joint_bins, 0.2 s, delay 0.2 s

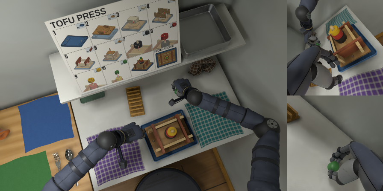R joints 64 44 -79 90 41 -59 56, 632 -218 52, 0 0 -100, 100 0 0, 20, tips 15 28 124, 24 62 125, 6 65 125, -10 42 56, -22 42 51. L joints 85 47 -91 112 99 -52 -23, 457 75 163, 0 0 -100, -12 99 0, 26, tips 15 -27 124, 24 -67 126, 7 -67 125, -10 -40 66, -22 -39 59. Torso joints 695. Base. Camera 341 84 1180, 28 -11 -96, -33 -94 1

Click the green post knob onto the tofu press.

134 131 130 141 132 116 131 14 128 128 128 128 128 128 128 128 128 128 128 128 128 128 128 128 128 128 128 128 128 128 67 128 128 128 128 128 128 128 128 128 128 128 128 128 128 128 129 128 128 128
